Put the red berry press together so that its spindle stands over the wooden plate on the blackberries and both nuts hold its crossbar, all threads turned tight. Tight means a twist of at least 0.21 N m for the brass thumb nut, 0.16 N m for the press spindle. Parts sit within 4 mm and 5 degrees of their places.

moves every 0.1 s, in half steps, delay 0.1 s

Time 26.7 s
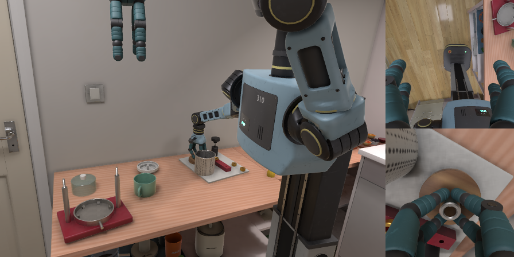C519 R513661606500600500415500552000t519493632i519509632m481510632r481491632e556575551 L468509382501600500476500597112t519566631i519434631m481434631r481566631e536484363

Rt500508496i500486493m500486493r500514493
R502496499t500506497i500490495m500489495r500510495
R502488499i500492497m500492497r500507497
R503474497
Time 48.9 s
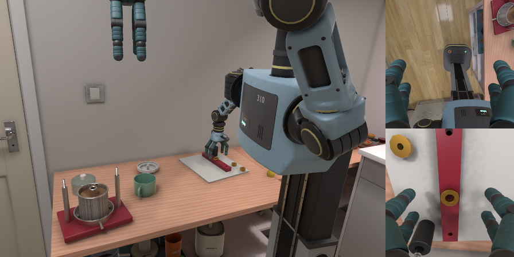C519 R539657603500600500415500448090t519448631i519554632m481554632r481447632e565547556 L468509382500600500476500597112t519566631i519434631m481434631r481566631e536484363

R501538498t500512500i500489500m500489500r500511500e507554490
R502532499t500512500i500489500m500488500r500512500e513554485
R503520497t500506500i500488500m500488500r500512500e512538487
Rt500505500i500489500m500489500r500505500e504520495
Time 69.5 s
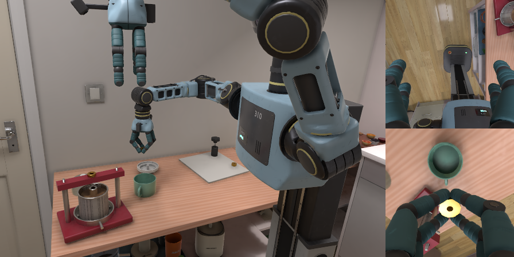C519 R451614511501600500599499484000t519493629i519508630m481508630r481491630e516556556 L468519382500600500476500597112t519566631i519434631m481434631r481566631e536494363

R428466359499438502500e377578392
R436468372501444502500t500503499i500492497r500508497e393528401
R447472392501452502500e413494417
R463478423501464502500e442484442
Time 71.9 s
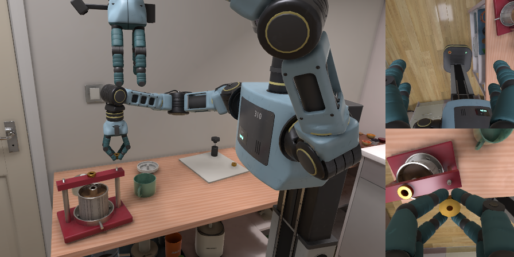C519 R434607481500600500593500536003t519491631i519510631m481510631r481489631e488570532 L468519382501600500476500597112t519566631i519434631m481434631r481566631e537494363

R495552519501466502500
R498546514499478502500t500501500i500498499m500499500r500503499
R500532506t500502500i500497499m500498500
R502522501r500504499
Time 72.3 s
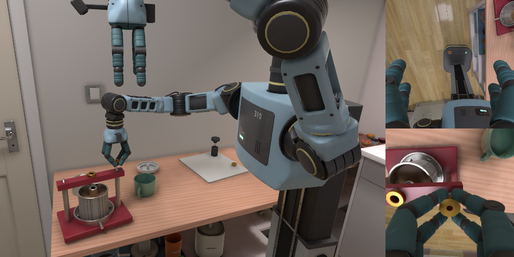C519 R433616484500600500586500552003t519491631i519510631m481510630r481489631e490572534 L468519382501600500476500597112t519566631i519434631m481434631r481566631e537494363

R502518499r500503499
R503516497i500498499m500499500r500502499
R502512499t499500500
Ri500499499
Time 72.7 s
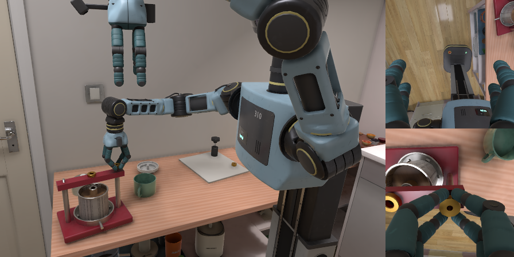C519 R432619484500600500586500552002t519492631i519510631m481510631r481489631e490573534 L468519382501600500476500597112t519566631i519434631m481434631r481566631e537494363

Rm500500499r500502499
Rm500501500
Ri500499500r500501500
hold
R505500497500502500500
R505500497500514500500
R505500497500536500500
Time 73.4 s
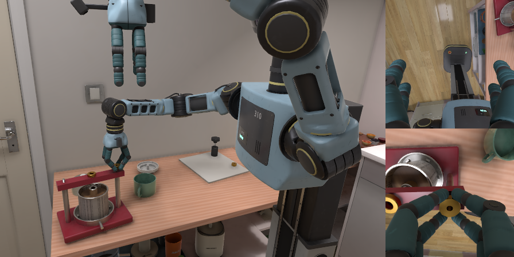C519 R432620484499600500586500552003t518491631i519510631m481510630r481489631e490573534 L468519382501600500476500597112t519566631i519434631m481434631r481566631e537494363

R505500497500574500500
R505500497500612500500
R504500499500638500500
R504500499500648500500
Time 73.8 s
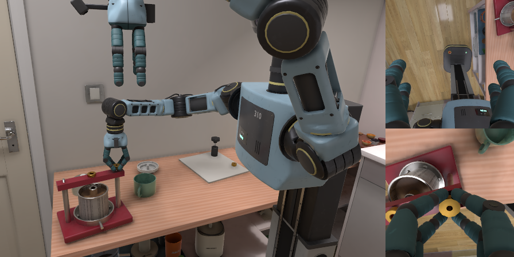C519 R432620484499600500598501520003t518491631i519509631m481510631r481489631e491574534 L468519382501600500476500597112t519566631i519434631m481434631r481566631e537494363

R502500499500650500500
R503500497500652500500
R503500497500652500500
R502500499500652500500e500510494
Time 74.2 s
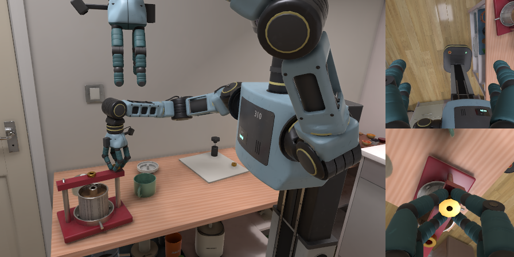C519 R432620484499600500579501439003t518491631i519509631m481510631r481489631e491576533 L468519382501600500476500597112t519566631i519434631m481434631r481566631e537494363

R502500499498650499500
R502500499500650500500
R502500499500650500500
R502500499500650500500
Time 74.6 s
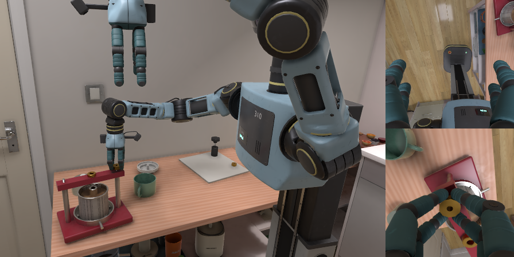C519 R433620484500600500504500400003t518491631i519509631m481511631r481489631e491578532 L468519382501600500476500597112t519566631i519434631m481434631r481566631e536494363

R502500499499652502500
R502500499499652502500
R502500499499652502500e500508494
R502500499500650500500
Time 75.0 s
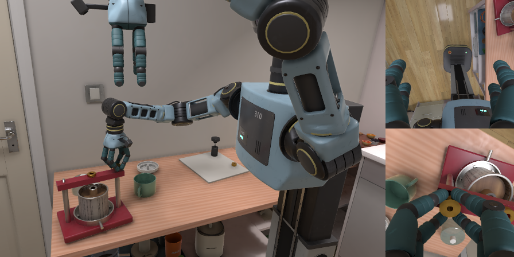C519 R433620484500600500426500433003t518491631i519509631m481511631r481489631e491581531 L468519382501600500476500597112t519566631i519434631m481434631r481566631e536494363

R502500499500650500500e499504496
R502500499500650500500e498498499
R502500499499650502500
R504500501499650502500t501500500m500498500e500500500
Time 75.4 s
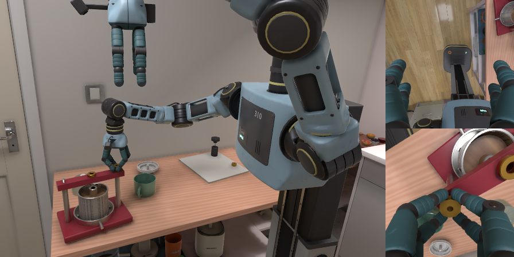C519 R432620484500600501401500514002t518491631i519509631m481512631r481489631e491582530 L468519382501600500476500597112t519566631i519434631m481434631r481566631e536494363

R504500501499652502500e499498502
R504500501500652500500
R504500499500652500500e499500498
R504500499500650500500e499498498
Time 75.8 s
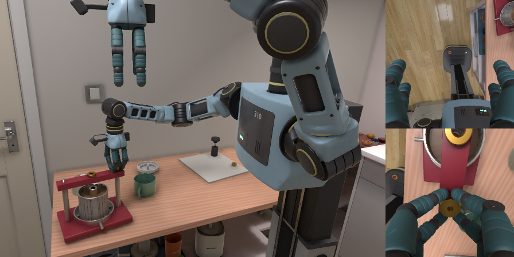C519 R432620484500600500447499585003t519491631i519509631m481511631r481489631e491582530 L468519382501600500476500597112t519566631i519434631m481434631r481566631e536494363

R504500499499650502500
R504500499499642502500
R504500499500602500500
R504500499500556500500m500499500
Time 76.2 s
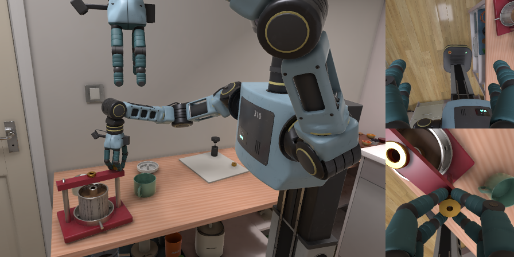C519 R432620484499600500530500595003t519490631i519509631m481511631r481489631e492582530 L468519382501600500476500597112t519566631i519434631m481434631r481566631e537494363

hold
hold
hold
hold
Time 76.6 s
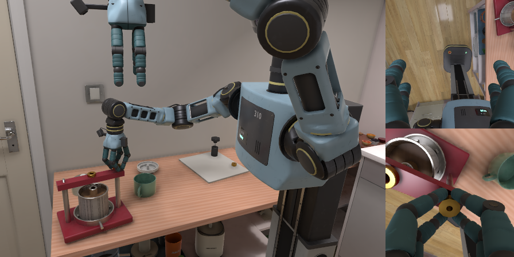C519 R432620484500600500552500585003t519490631i519509631m481511631r481489631e492584529 L468519382501600500476500597112t519566631i519434631m481434631r481566631e537494363

R504498499500496500500
R502498499500494500500t500501500m500501500
R502498499500484500500t500498500i500502500m500502500r500498500
R504498499500468500500t500495500i500505500m500505500r500495500
R504498499500432500500t500492500i500507500m500507500r500493500
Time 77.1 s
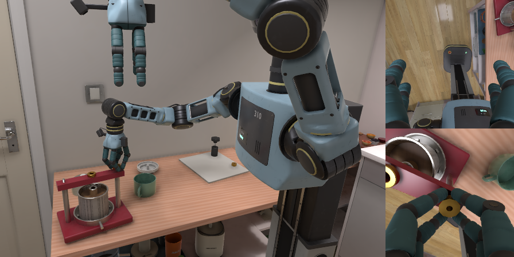C519 R432620484500600500550500587004t519490632i519510631m481511631r481489631e492583529 L468519382501600500476500597112t519566631i519434631m481434631r481566631e537494363

R504498499500398500500i500507500m500505500r500494500
R502496499500372500500t500497500i500504500m500502500r500497500
R502496499500360500500e493478509
R502496499500358500500t499501500r500501500
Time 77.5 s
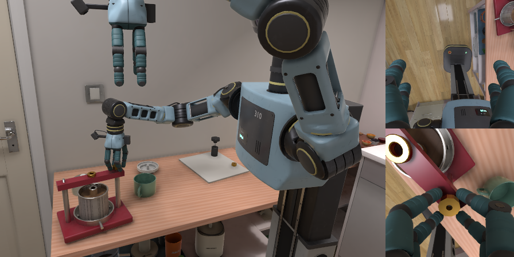C519 R433620484500600500502500600018t519482632i519517631m481517632r481483631e492582530 L468519382501600500476500597112t519566631i519434631m481434631r481566631e537494363

R502498501500358500500
R502498499500358500500
R502498501500358500500
R502498499500356500500
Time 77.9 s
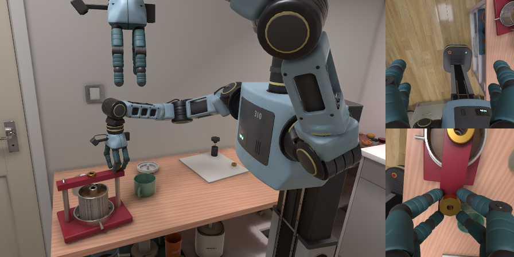C519 R433620485500600500428499570018t518483632i519517631m481517632r481483631e491579532 L468519382501600500476500597112t519566631i519434631m481434631r481566631e536494363

R502498499500356500500
R502498499500356500500
R502498499500358500500e495482505
R502498499500358500500
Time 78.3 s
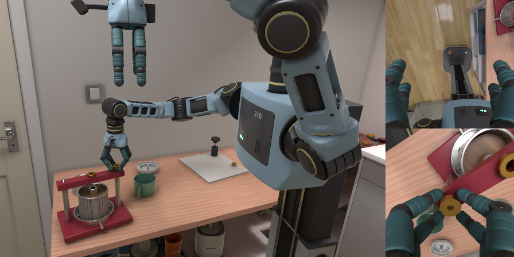C519 R433620484500600500400500494018t518483632i519517631m481517632r481484631e491577533 L468519382501600500476500597112t519566631i519434631m481434631r481566631e536494363

R502498499500358500500
R504498499500358500500
R502498501502358501500
R502498499502358501500
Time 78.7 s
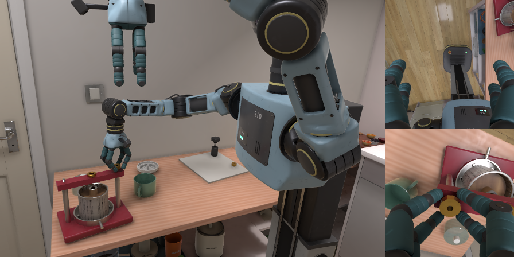C519 R433620484500600500437500423018t518483632i519517631m481517632r481484631e491574534 L468519382501600500476500597112t519566631i519434631m481434631r481566631e536494363

R502498499502356501500
R502500499501356498500
R502498499501356498500
R502500499500358500500
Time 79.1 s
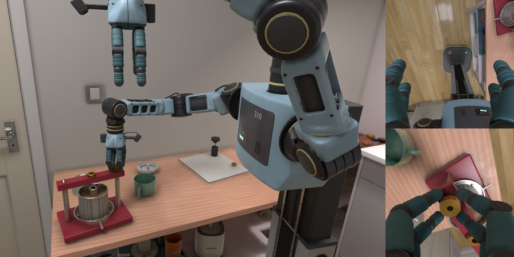C519 R433620485500600500514500401018t518483632i519517631m481517632r481484631e490573535 L468519382501600500476500597112t519566631i519434631m481434631r481566631e536494363

R502498499500358500500
R502498499500358500500e498488501
R504498499500358500500
R504498499500358500500
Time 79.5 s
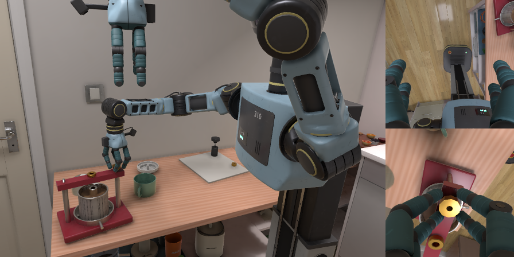C519 R432620484500600500582500443018t518483632i519517631m481517632r481484631e490572535 L468519382501600500476500597112t519566631i519434631m481434631r481566631e536494363

R502498499499364502500
R502498499499402502500
hold
R502498499502482501500
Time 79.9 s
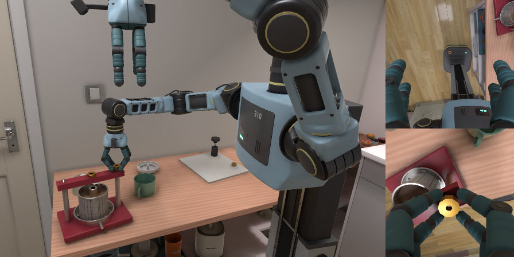C519 R433620484500600500599500516018t518483632i519517631m481517632r481484631e490570535 L468519382501600500476500597112t519566631i519434631m481434631r481566631e536494363

hold
R502498499
hold
R502498499500502500500t500506500i500495500m500494500r500506500
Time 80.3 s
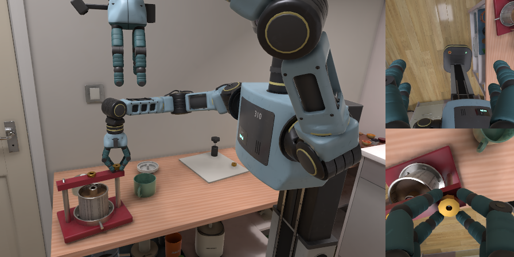C519 R433620484500600501597500524018t518483632i519517631m481517632r481484631e490570535 L468519382501600500476500597112t519566631i519434631m481434631r481566631e536494363

R502498499500506500500
R502498499500516500500i500495500
R504498499500530500500t500502499i500498499m500497499r500503499
R504500499500556500500t500505497i500494497m500493497r500506497
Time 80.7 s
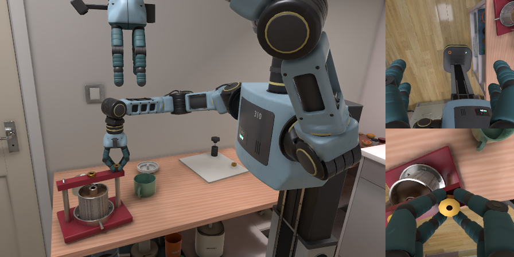C519 R432620484500600500598500519009t518488632i519512631m481512632r481488632e490570535 L468519382501600500476500597112t519566631i519434631m481434631r481566631e536494363

R504500499500592500500t500504498i500497498m500496498r500504498
R504498499499620502500t500506498i500495498m500494497r500506497e499502498
R504498501499636502500t500506498i500494498m500493497r500507497
R504498501500642500500t500506498i500493498m500492497r500508497
